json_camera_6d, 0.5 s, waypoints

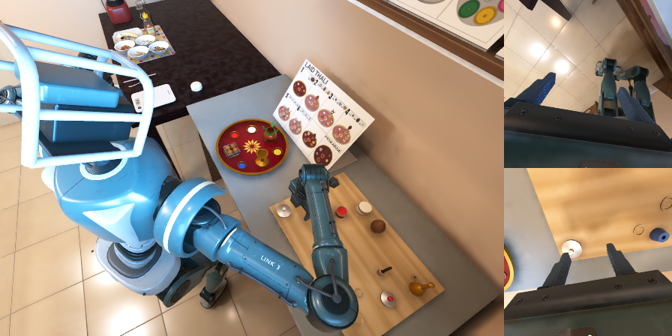R 165 137 802, 1 56 83, 49 72 -50, 65. L -490 -201 888, 2 57 82, 85 42 -31, 110. Base. Camera 848, -1 -57 -82
{"right": {"position": [0.165, 0.137, 0.802], "rotation": [0.873, -0.408, 0.267, 0.487, 0.719, -0.496], "gripper": 0.065}, "left": {"position": [-0.490, -0.201, 0.888], "rotation": [0.522, -0.707, 0.477, 0.853, 0.422, -0.307], "gripper": 0.110}, "base": [0.000, 0.000, 0.000]}

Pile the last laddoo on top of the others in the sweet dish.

{"right": {"position": [0.244, 0.289, 0.718], "rotation": [0.858, -0.431, 0.280, 0.514, 0.706, -0.487], "gripper": 0.065}, "left": {"position": [-0.490, -0.201, 0.888], "rotation": [0.522, -0.707, 0.477, 0.853, 0.423, -0.306], "gripper": 0.110}, "base": [0.000, 0.000, 0.000]}
